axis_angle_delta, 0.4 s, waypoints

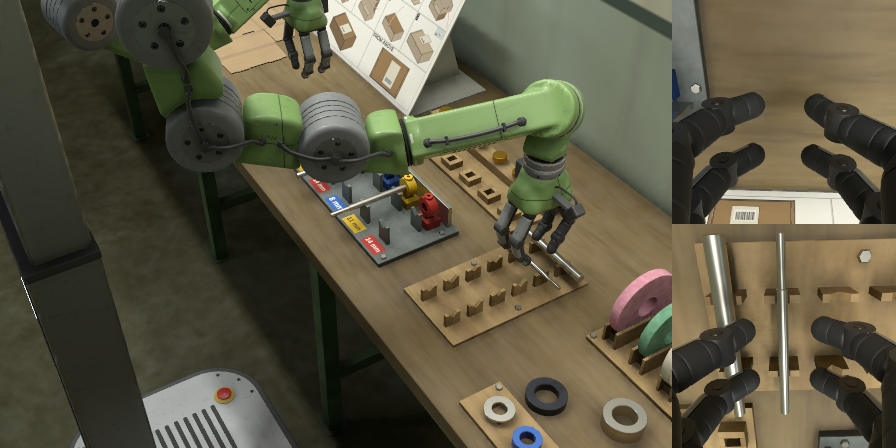R 542 -378 65, -1 0 -100, -100 0 1, 33, tips 18 -25 147, 18 25 147, -18 25 147, -18 -25 147. L 474 249 99, 0 -1 -100, -1 100 -1, 24, tips 18 20 147, 18 -20 147, -18 -20 147, -18 20 146. Base. Camera -182 -1154 1001, 34 68 -65, 88 -48 -4

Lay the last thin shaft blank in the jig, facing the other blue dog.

right position: 0.0 0.0 -1.0; rotation: -0.64 -0.66 -0.39 0.2; gripper: 2.7; thumb: 0.0 0.4 0.0; index: 0.0 -0.4 0.0; middle: 0.0 -0.4 0.0; ring: 0.0 0.4 0.0
left position: 0.0 0.0 0.0; gripper: 2.4; thumb: 0.0 0.0 0.0; index: 0.0 0.0 0.0; middle: 0.0 -0.1 0.0
base: 0.0 0.0 0.0
